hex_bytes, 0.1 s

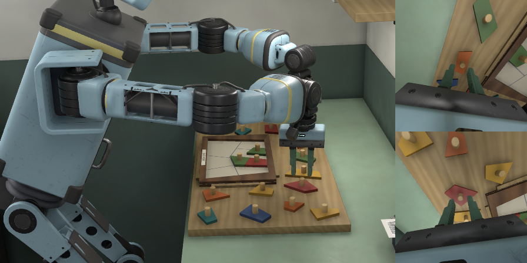R 227 728 1538, -1 100 0, -98 -1 20, 30. L 268 721 1832, 1 100 0, -99 1 -14, 31. Base. Camera 799, -2 37 93, 100 6 0

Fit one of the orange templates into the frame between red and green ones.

800800800800800800BAF80B809839800800800B8F800800800
